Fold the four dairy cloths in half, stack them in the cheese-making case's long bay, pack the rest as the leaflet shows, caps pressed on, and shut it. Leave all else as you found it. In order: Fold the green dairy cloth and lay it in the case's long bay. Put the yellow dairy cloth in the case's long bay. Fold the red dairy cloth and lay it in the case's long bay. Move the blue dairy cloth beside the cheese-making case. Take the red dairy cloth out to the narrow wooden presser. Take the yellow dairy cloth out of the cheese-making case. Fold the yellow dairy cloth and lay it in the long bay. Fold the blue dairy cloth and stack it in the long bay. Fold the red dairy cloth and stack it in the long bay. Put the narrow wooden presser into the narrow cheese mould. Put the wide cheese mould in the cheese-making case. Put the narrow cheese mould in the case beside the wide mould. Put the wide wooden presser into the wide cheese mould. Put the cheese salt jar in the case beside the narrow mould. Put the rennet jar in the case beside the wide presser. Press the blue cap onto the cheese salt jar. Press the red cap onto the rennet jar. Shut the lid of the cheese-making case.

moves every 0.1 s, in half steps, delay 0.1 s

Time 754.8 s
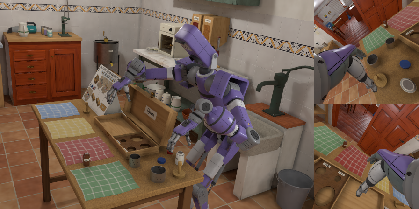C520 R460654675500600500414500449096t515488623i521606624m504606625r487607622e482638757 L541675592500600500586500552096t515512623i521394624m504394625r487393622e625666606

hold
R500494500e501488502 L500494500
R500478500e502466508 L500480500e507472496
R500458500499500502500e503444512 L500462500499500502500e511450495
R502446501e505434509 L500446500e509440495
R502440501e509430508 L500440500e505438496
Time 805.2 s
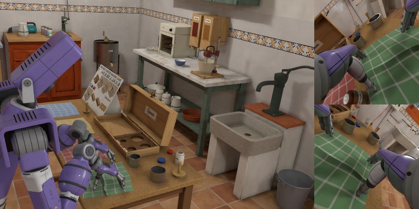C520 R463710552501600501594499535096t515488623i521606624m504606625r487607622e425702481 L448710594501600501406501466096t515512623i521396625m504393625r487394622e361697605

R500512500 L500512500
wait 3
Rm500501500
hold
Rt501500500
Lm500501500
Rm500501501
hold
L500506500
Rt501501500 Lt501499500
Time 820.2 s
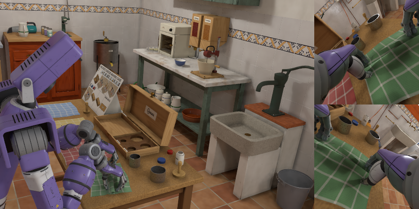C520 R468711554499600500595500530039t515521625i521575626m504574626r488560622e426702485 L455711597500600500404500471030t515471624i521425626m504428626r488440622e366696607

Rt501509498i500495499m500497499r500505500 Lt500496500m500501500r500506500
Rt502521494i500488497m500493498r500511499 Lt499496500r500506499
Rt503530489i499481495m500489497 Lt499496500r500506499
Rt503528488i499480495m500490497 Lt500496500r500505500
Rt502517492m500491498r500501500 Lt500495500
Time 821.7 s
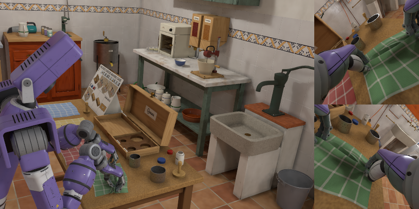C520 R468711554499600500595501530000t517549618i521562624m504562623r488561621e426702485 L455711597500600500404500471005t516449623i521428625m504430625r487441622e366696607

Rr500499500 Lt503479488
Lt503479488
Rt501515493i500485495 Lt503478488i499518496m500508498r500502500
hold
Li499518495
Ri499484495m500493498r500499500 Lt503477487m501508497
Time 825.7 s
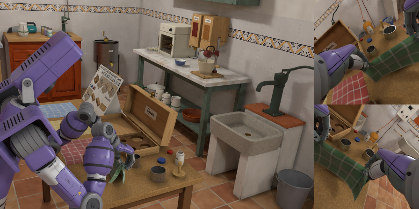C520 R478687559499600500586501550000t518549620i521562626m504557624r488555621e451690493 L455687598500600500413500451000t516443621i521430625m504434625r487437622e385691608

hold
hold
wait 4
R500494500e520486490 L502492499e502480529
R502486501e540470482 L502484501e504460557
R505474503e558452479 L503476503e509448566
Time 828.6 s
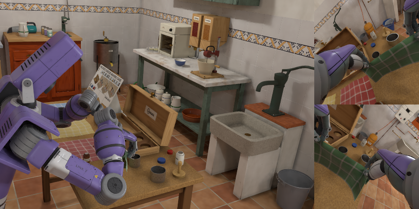C520 R479672561499600500586501550000t518549620i521562626m504557624r488555621e472667489 L457672600500600500413500451000t516443621i521430625m504434625r487437622e391667631

B500515500
B500517500
B500519500
B500522500
B500525500
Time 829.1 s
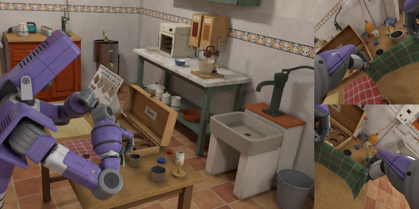C520 R475672568499600500586501550000t518549620i521562626m504557624r488555621e468667496 L453672607500600500413500451000t516443621i521430625m504434625r487437622e387667638

B500527500
B500529500
B500531500
B500533500
B500535500
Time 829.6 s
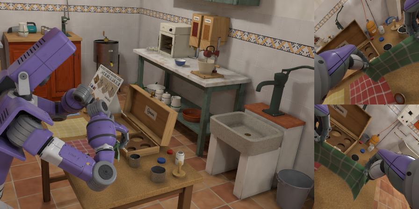C520 R468672581499600500586501550000t518549620i521562626m504557624r488555621e461667509 L445672620500600500413500451000t516443621i521430625m504434625r487437622e379667651

B500537500
B500538500
B500538500
B500539500
B499540500
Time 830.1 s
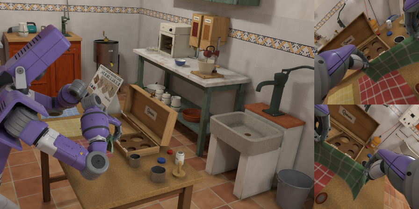C520 R458672598499600500586501550000t518549620i521562626m504557624r488555621e451667525 L436672637500600500413500451000t516443621i521430625m504435625r487437622e370667668

B499540500
B500540500
B500541499
B500541499
B500540500
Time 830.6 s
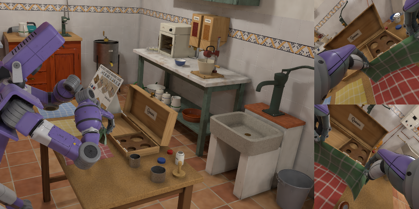C520 R447672616499600500586501550000t518549620i521562626m504557624r488555621e441667544 L425672655500600500413500451000t516443621i521430625m504435625r487437622e359667686

B500539500
B500539500
B500538500
B500537500
B499536500
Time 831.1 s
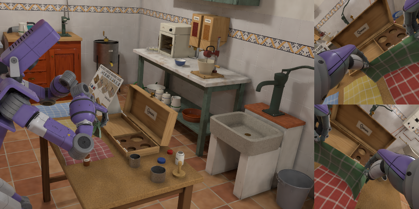C520 R437672634499600500586501550000t518549620i521562626m504557624r488555621e430667562 L415672673500600500413500451000t516443621i521430625m504435625r487437622e349667704

B499534500
B500532500
B500530500
B500527500
B500525500
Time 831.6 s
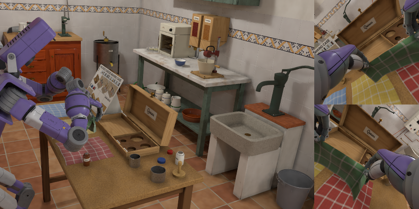C520 R428672650499600500586501550000t518549620i521562626m504557624r488555621e421667577 L406672688500600500413500451000t516443621i521430625m504435625r487437622e340667720

B500522500
B500521500
B500518500
B500515500
B500512500
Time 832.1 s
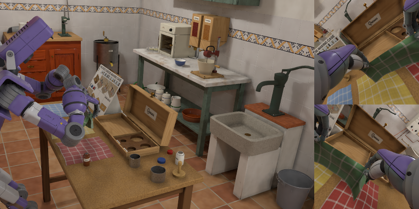C520 R422672660499600500586501550000t518549620i521562626m504557624r488555621e415667587 L400672699500600500413500451000t516443621i521430625m504435625r487437622e334667730

B500510500
B500507500
hold
hold
hold
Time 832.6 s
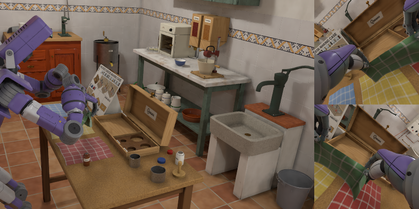C520 R420672664500600500586501550000t518549620i521562626m504557624r488555621e413667591 L397672703500600500413500451000t516443621i521430625m504435625r487437622e331667734

hold
hold
hold
hold
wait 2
R507498504 L507498504
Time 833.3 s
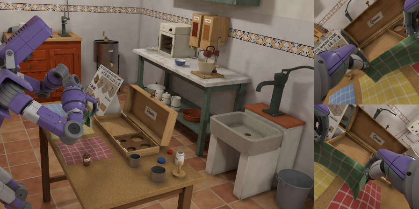C520 R420672663499600500586501550000t518549620i521562626m504557624r488555621e413667591 L398672702500600500413500451000t516443621i521430625m504435625r487437622e332667734

R515496510e510482499 L515496510e501482510
R524494518e518470497 L524494518e501470518
R532492522e520464498 L532492522e504464520
R536492523e519462501 L537492525e507464517
R538490524e517460501 L540490528e507472510
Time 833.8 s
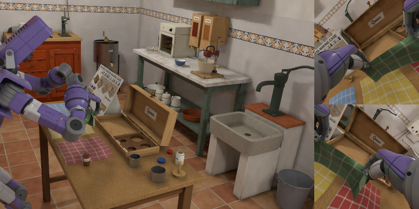C520 R425671667499600499586501550000t518549620i521562626m504557624r488555621e416662591 L402671705500600500413500451000t516443621i521430625m504435625r487437622e332662736

R539490526e516462504 L540490528e511482503
R539490526501500498500e511474509 L538492524e514488498
R540494523e506486515 L538496524499498498500
R540496523e503490516 L538496524
R541498525 L541498525m500508497
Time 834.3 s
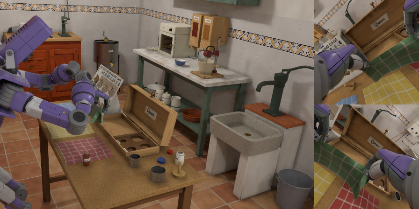C520 R435669673500600500587500550000t518549620i521562626m504557624r488555621e420654593 L413669712500600500413500450000t516443621i521430625m504435625r487437622e336656737

R538502522 L540502523
R530516518 L530514518
R522526512 L522524512
R515536508 L515536508
R510540505 L510542505
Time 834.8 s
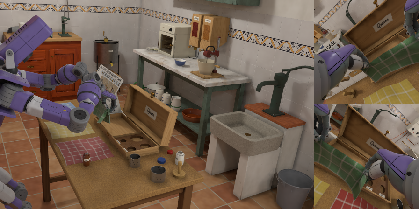C520 R444672679500600500586500550000t518549620i521562626m504557624r488555621e419653597 L422671718500600500413500450000t516443621i521430625m504435625r487437622e339656735

R515540508 L513540509
R522536512 L523538514
R528532517 L530530516
R530530518 L530530518
R530526518 L528526517
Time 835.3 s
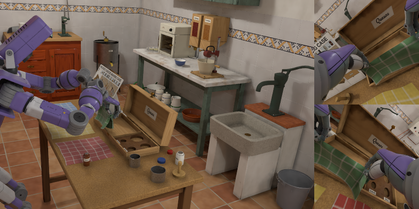C520 R449681681500600500586500550000t518549620i521562626m504557624r488555621e418657598 L427681720500600500413500450000t516443621i521430625m504435625r487437622e339659734

R525520515 L523522514
R517516509 L518516511
R511510507 L512510507
L507504502
R502500501
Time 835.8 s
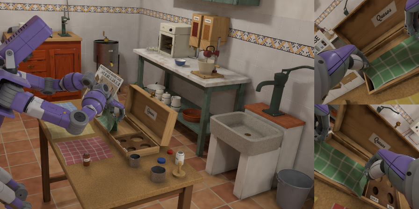C520 R455687685500600500586500550000t518549620i521562626m504557624r488555621e417658601 L433687724500600500413500450000t516443621i521430625m504435625r487437622e341660731

L500500500
R501500498500502500500
hold
R500500500
hold
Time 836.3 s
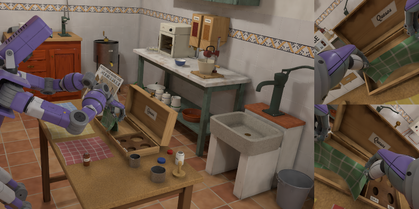C520 R455687685500600500587500550000t518549620i521562626m504557624r488555621e417658601 L433687724500600500413500450000t516443621i521430625m504435625r487437622e341660731

hold
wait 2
R495502497502500501500 L497496497502500501500
R492506494 L491494492503500503500
R488510489505500503500 L487490485505500503500
R484512488507500504500 L485486484507500504500
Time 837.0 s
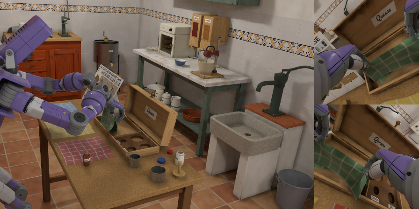C520 R455687685500600501587500550000t518549620i521562626m504557624r488555621e417659600 L432686723499600501413500450000t516443621i521430625m504435625r487437622e341660731

R481514487508500506500 L482484480508500506500
R483516486508500506500 L484484480508500506500
R491516490507500504500 L490490486507500504500
R498518494505500503500 L498498492505500503500
R507518504 L507508502
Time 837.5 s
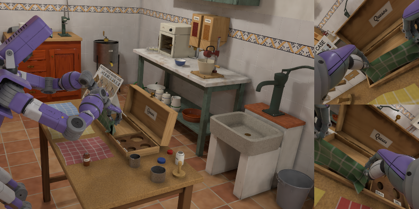C520 R451691681496600508587500549000t518549620i521562626m504557624r488555621e415663594 L428683719496600508413500450000t516443621i521430625m504435625r487437622e343659731

R515520510 L515514508
R518518511 L518514511
R515516510 L515512508
R511512507 L510508505
R508508506 L507506504
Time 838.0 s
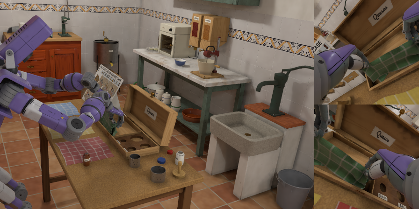C520 R454696683495599509587500550000t518549620i521562626m504557624r488555621e415664596 L431685721495599509413500450000t516443621i521430625m504435625r487437622e344659730

L503504503
hold
hold
hold
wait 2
R504502501 L505504503
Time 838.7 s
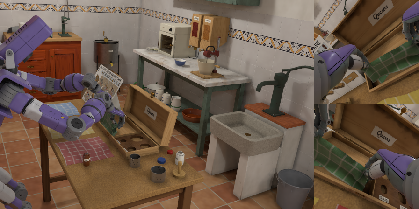C520 R455697684495599509587500550000t518549620i521562626m504557624r488555621e414664597 L432686721495599509413500450000t516443621i521430625m504435625r487437622e344659729

R508504506 L510510505
R513504509498500499500 L514516511498500499500
R518506511 L517520514
R520508513498500499500 L519522515498500499500
R520510513498500499500 L521522515497500497500
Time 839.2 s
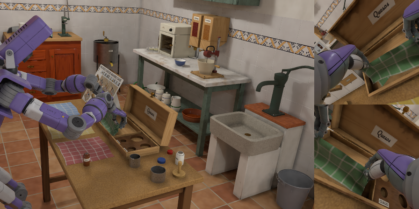C520 R458698686496600508587500550000t518549620i521562626m504557624r488555621e415664599 L435690724495600507413500450000t516443621i521430625m504435625r487437622e345660729

R520510513497500497500 L521524515497500497500
R519512513 L521526515498500499500
R519514513498500499500 L519526515498500499500
R520514513498500499500 L519526515497500497500
R520514513497500497500 L519526513497500497500
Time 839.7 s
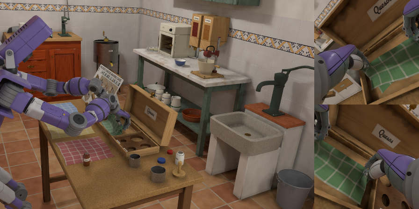C520 R463701689497600505587500550000t518549620i521562626m504557624r488555621e414663605 L441697727497600504413499450000t516443621i521430625m504435625r487437622e347660726

R519514513497500497500 L519528513
R516516512497500497500 L516530512497500497500
R515518508497500497500 L514530511497500497500
R512518507497500497500 L511528509497500497500
R510514505498500499500 L508524506497500497500
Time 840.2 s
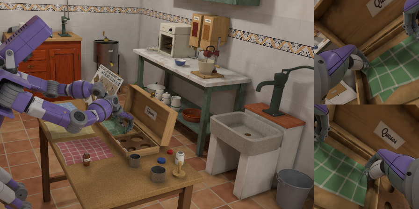C520 R468706692499600502587500550000t518549620i521562626m504557624r488555621e413661611 L445704730499600502413500450000t516443621i521430625m504435625r487437622e349662723

R506510505498500499500 L506520505
R503506503 L503512503
R502504501
L500502500
hold
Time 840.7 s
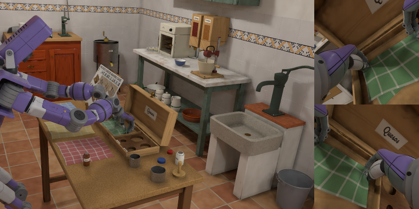C520 R470708693500600500587500550000t518549620i521562626m504557624r488555621e413661614 L446708731500600500413500450000t516443621i521430625m504435625r487437622e349663722

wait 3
R498494499 L498492499
R493484496 L493482496
R490474495 L488472493
R487468491 L485464490498500501500
R485462492 L482458489
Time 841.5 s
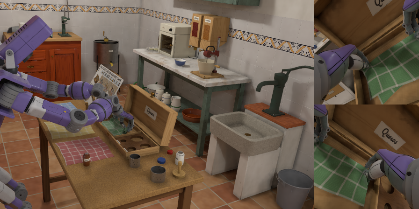C520 R468705692500600500587500550000t518549620i521562626m504557624r488555621e413661612 L445704730500600501413500450000t516443621i521430625m504435625r487437622e348663723

R485462490 L480458489
R485462490 L480458487
R483466491501498502500 L480458487502498501500e492486517
R485470492501496502500 L479460485
R485472490502496501500e509490481 L476460484503496503500
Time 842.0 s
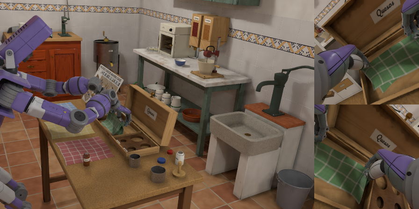C520 R464695690500600501587500550000t518549620i521562626m504557624r488555621e415660608 L440693727500600500414500450000t516443621i521430625m504435625r487437622e345661728

R483474491503496503500 L476460484503496503500
R485474490503496503500 L476460484503496503500
R483474491503496503500 L476462484503496503500
R483476491502496501500 L475464485503496503500
R480482487503496503500 L472470481503496503500
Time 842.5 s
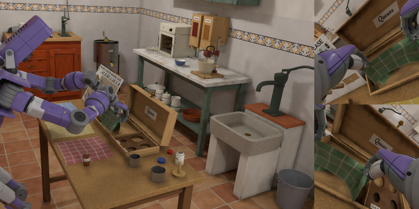C520 R460688687498600503585500553000t518549620i521562626m504557624r488555621e417658603 L433683723498600503415500447000t516443621i521430625m504435625r487437622e344658730

R477486486503494503500 L466476477503494503500
R475492485503494503500 L463484473502494501500
R473494485502492501500 L463488473501494502500
R475496485502494501500 L466492477501494504500
R480496487501496502500 L471494479501494504500
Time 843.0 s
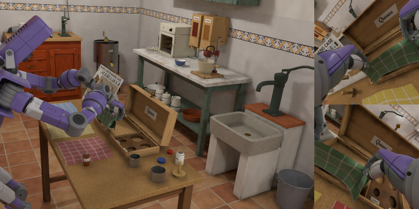C520 R453684684496600506582500558000t518549620i521562626m504557624r488555621e417659597 L424677717497600506418501443000t516443621i521430625m504435625r487437622e343658731

R485498490501496502500 L478496483
R490498495 L486496489501498502500
R495500497501498502500
L499500498
R500500500
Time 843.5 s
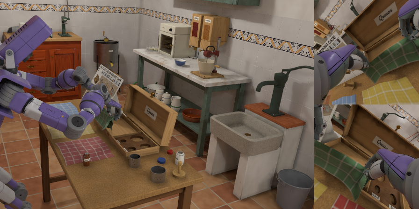C520 R449684682495600507580500560000t518549620i521562626m504557624r488555621e417660594 L419676714495600506420500440000t516443621i521430625m504435625r487437622e342659731

hold
hold
hold
hold
hold
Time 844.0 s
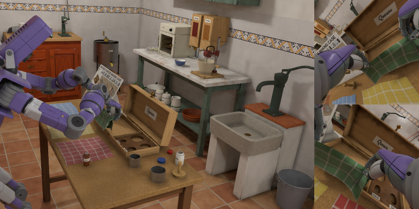C520 R449684682495600507580500560000t518549620i521562626m504557624r488555621e417660594 L419676714495600506420500440000t516443621i521430625m504435625r487437622e343659731

hold
hold
hold
hold
hold
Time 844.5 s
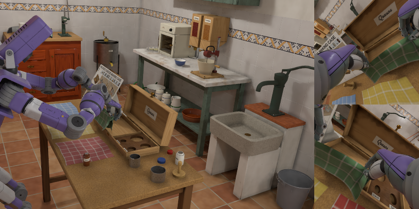C520 R449684682495600507580500560000t518549620i521562626m504557624r488555621e417660594 L419676714495600506420500440000t516443621i521430625m504435625r487437622e343659731

hold
hold
R500506500 L501506502
R500512500499502498500 L503514503499502498500
R500518500498504499500 L504524505
R500524500498504499500 L504530505498502499500
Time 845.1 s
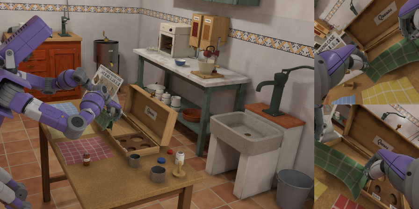C520 R449685682495600507580500560000t518549620i521562626m504557624r488555621e416661593 L419677714495600506420500440000t516443621i521430625m504435625r487437622e342660731

R500528500497504497500 L506536507498504499500e485512506
R500528500497502497500 L509536508497504497500e485510506
R503524503498502499500 L511534509497504497500
R506524505498504499500 L514534511
R506526505498504499500 L514534512498504499500
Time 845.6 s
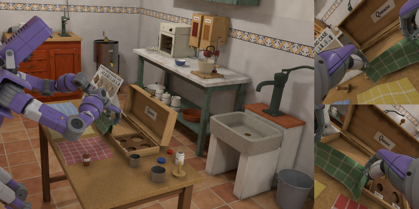C520 R450691682497600504582500557000t518549620i521562626m504557624r488555621e415664594 L421686716497600504418500443000t516443621i521430625m504435625r487437622e339663732

R507526504498504499500 L517532514498504499500
R507524504498504499500 L517532514498504499500
R507522504498504499500 L516532512497504497500
R507524504499504498500 L514534512
R508524506499504498500e498502507 L514534512499504498500
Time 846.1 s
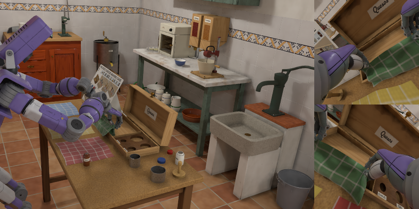C520 R452698683498600502584500554000t518549620i521562626m504557624r488555621e414666596 L426695719498600502416500446000t516443621i521430625m504435625r487437622e337666731

R508524506498504499500 L515532510498504499500
R508522506498504499500 L515532510498504499500i500519494
R507522504499504498500 L513530509499504498500
R507518504499504498500 L511526507499504498500
R505512503 L506518505
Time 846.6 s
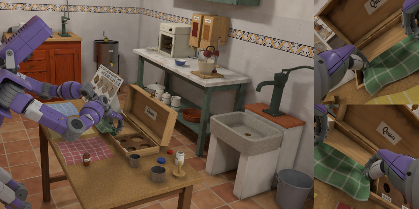C520 R454704684500600501586500551000t518549620i521562626m504557624r488555621e413667599 L430703722499600500414500449000t516443621i521430625m504435625r487437622e337668729

R502508501 L505512503
L502506501
R500502500
hold
hold
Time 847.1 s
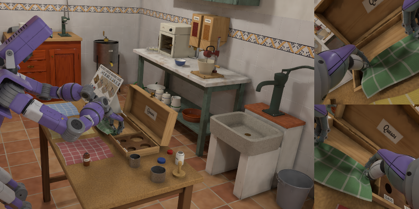C520 R455706684500600500586500550000t518549620i521562626m504557624r488555621e413667599 L431706722500600500413500450000t516443621i522430625m504435625r487437622e337669729

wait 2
R502500501t501515492i499483494m500497498r499502501 L501500502t502484491i499516496m501505498r500498500
Rt499493501i500499499m500509501r499514502 L502500501t500509501i499504499m500495500r500489500
R502498501t497468504i500517500m500521501r500525501 Lt499534505i499489500m500485501r500484500
Rt498461504i500523500m500526502 L502498501t499544503i499484500m500484501r500481500
R502494501t498465502i500522500r501518498 L502494501t499538501i500483500m500484500r500486499
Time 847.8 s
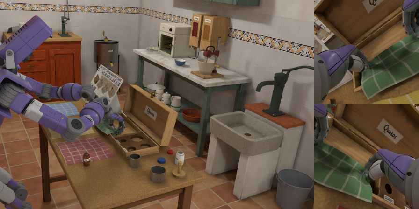C520 R455706685500600500586500550008t517542622i521564625m504565625r487568623e413667600 L431706723500600500414500450006t516452623i521431625m504430625r487428622e337669729

R502490501t500482500m500510500 L502490501t499523499
R503482503i500503500 L504484501m500496500
R503476503 L504476501t500508500r500499500
R502472501 L502470501t500507499
R500472500t500501500 L498470501
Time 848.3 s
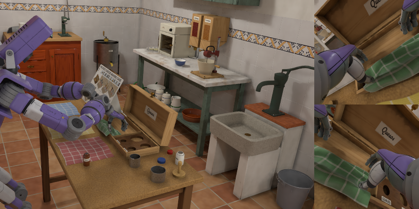C520 R456703685500600500586500550063t515507624i521586626m504585625r488586621e413666601 L432703723500600500414500450060t515490625i521414625m504414625r487414621e338667729

R493478496 L491478497t500501500
R483484491 L485486492t500499501
R477490486498502501500 L480490487e487496512
R475492485 L477492486t500498500
R473494485500500500500 L475494487
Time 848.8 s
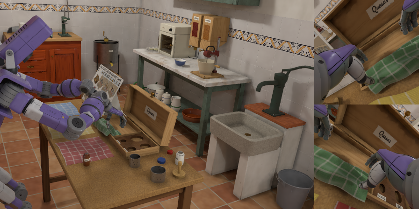C520 R453697684500600500587500550062t515508624i521586626m504585625r488586621e414665599 L429697722500600500413500450064t515493625i521414625m504415625r487414621e337666731

R472496483 L475496485
R472496483e501500481 L475496485
R473494485 L475494487
R475494487 L478494488
R480496487 L482496489
